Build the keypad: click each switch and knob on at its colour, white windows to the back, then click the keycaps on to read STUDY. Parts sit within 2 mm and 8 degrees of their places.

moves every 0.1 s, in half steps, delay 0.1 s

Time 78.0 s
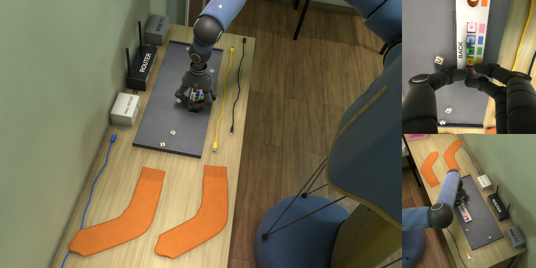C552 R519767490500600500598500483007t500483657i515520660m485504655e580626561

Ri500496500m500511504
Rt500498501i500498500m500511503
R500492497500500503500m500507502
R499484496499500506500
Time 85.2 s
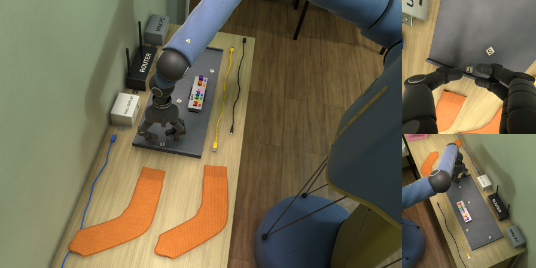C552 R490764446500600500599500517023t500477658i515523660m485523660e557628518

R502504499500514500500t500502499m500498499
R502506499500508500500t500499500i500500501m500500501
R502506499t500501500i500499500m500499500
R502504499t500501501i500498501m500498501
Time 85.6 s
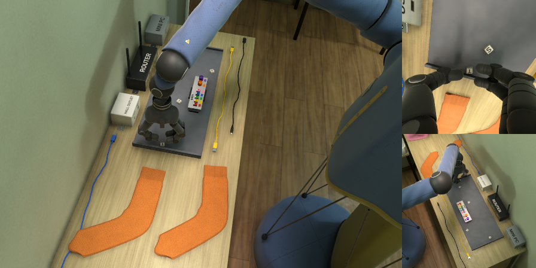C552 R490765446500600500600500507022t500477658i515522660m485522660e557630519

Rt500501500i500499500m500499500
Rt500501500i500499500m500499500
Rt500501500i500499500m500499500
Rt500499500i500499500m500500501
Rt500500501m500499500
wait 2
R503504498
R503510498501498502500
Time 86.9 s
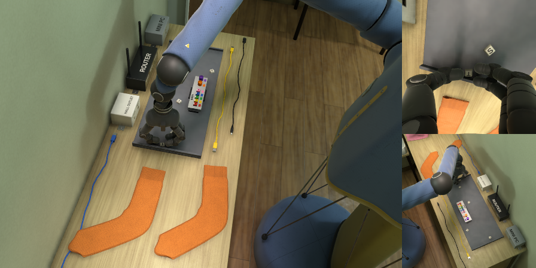C552 R491770446500600500600500509014t500481659i515518660m485518660e556634519

Rt500504500i500495500m500495500
Ri500495500m500495500
Rt500498500i500495500m500500499
R500500497i500495500m500500499
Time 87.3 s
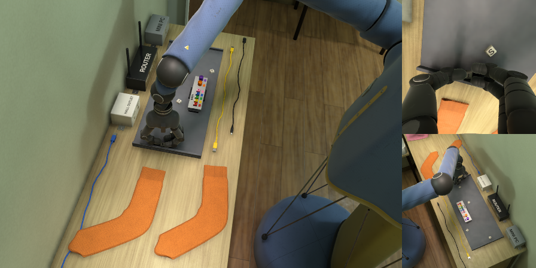C552 R491770446500600500600500509007t500484659i515512660m485514661e556634519

Rt500501499i500500499m500498499e497500490
Rt500504498i500500499m500497499
Rt500505498i500500499m500496499
hold
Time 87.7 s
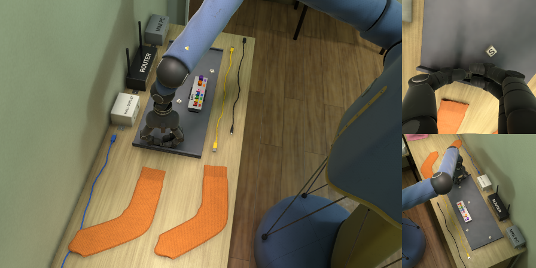C552 R491771446500600500600500509006t500483658i515510659m485514660e556633518

R502498499501500502500t500503499
R504490502500504507500
R510480510499512516500
R522462529496530525500
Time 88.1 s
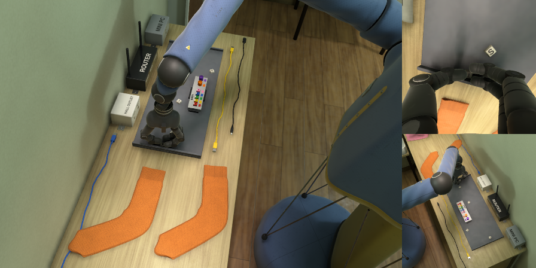C552 R491769446496600500600504507003t500485658i515509659m485513660e557631522

R536448548493548530500t500502500i500499500
R545454564489560528500t500502501i500498501m500498501
R532476543490544517500t500504501i500498501m500496501
R511494514t500504501i500498501
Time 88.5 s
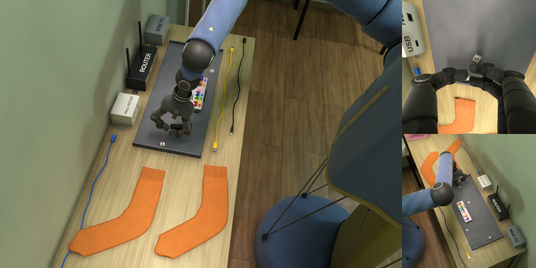C552 R498760457476597499593523471000t500488658i515508660m485510660e567628542

Rt500501500i500499500m500499500
Rt500502499i500497499m500498499
hold
Rt500502499
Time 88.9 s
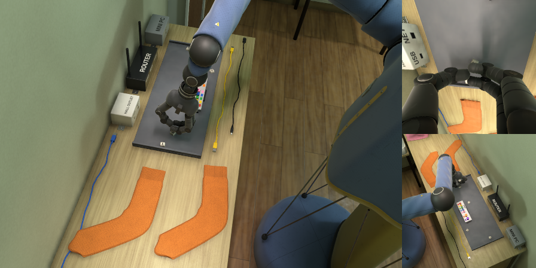C552 R498761457475597500592523468000t500491658i515506660m485507660e567628542

Rt500499500i500501500m500501500
R500496497499500496500t500493500i500508500m500508500
R499494496500500487500t500487502i500514501m500513501
R498492497502500479500t500488501i500514501m500513501
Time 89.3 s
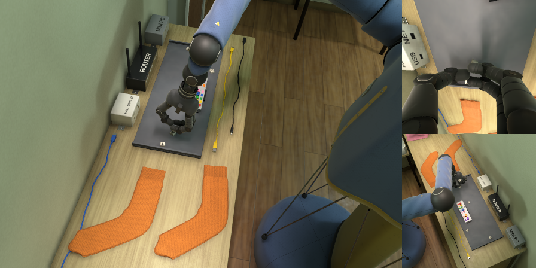C552 R498760458476597499592522468000t500489658i515507660m485509659e567628542

R496494498502500473500
R497496500502500473500i500504500
R499498498500500480500
R500498497499500488500
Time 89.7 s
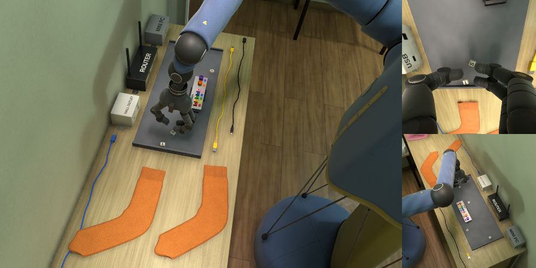C552 R498760458494600500595505468021t500478659i515521661m485521660e564629536

R502498499501500494500
hold
hold
hold
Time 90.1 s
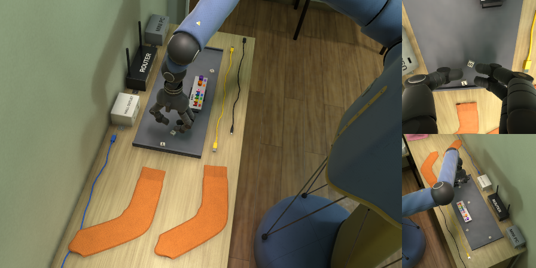C552 R498760458500600500595500468021t500477659i515521660m485521660e563630534

R500498497
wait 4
R500498497
hold
hold
R500498493500496500500t500501500i500499500m500499500
R495498486500490500500
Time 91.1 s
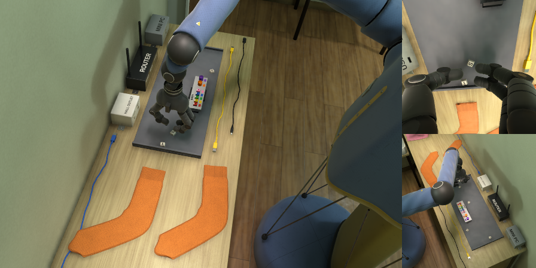C552 R498760457500600500595500470021t500477659i515521660m485521660e562630534

R484498475500476500500
R474498462500462500500
R472504456502456499500e480492440
R473512458500458500500
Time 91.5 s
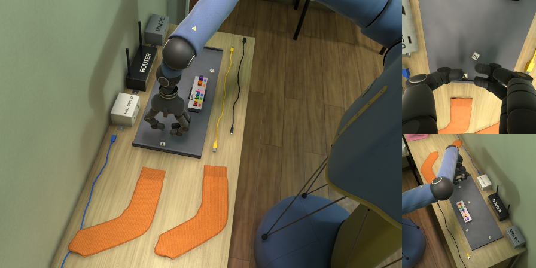C552 R493760450501600500600499494020t500478659i515520660m485521660e559628524

R482520469501470502500
R491524484501484502500
R495518494500494500500
R500510497498498501500
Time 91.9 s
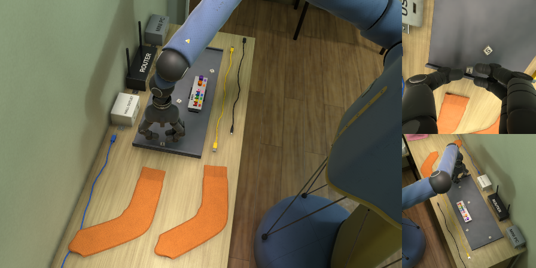C552 R490765446501600500600499509020t500478659i515520660m485521660e557630518

hold
hold
hold
hold
hold
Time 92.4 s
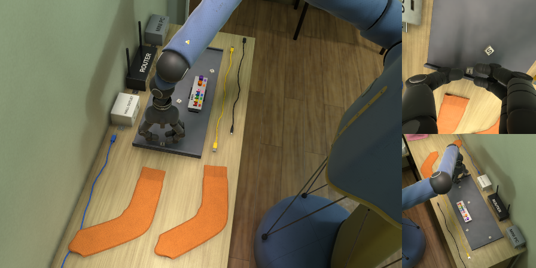C552 R490765446500600500600500509020t500478659i515520660m485521660e557630519

R503492500500504507500
R505486506499510516500
R510480523498526524500
R513478538494544529500
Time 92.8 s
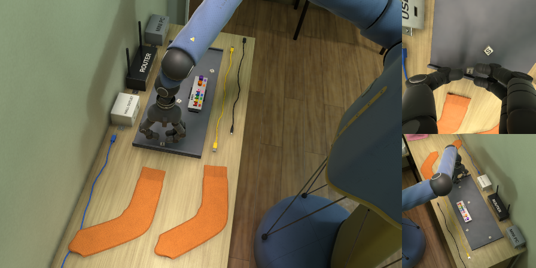C552 R490764447492600500600508503020t500478659i515520660m485521660e558629522

R517480550487560532500e539506596
R518486557482570533500e542516599
R518490561477572530500e543526598
R518492561474572525500
